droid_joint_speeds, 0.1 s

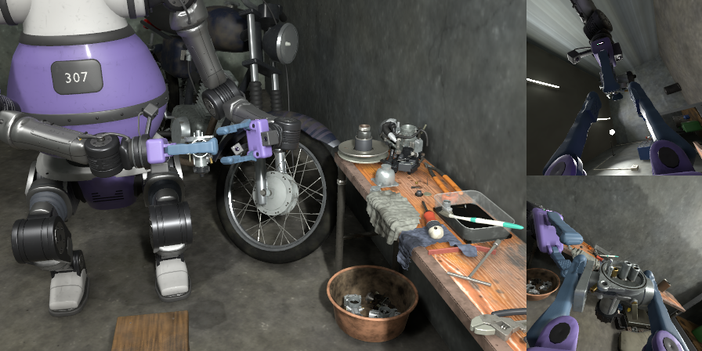R joints 46 -12 -63 50 -44 32 -122, 502 282 208, 9 100 2, 94 -10 34, 84. L joints -12 17 24 96 120 -71 -18, 434 324 179, 63 -76 17, 32 5 -95, 46. Torso joints 6. Camera 1535 204 615, -89 16 -42, 19 98 -3

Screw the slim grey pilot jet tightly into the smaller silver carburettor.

[0.00, 0.00, 0.00, 0.01, 0.00, 0.00, 0.00, 0.26, -0.23, 0.53, 0.35, -0.01, -0.24, 0.11, 0.40, 0.54, 0.000]
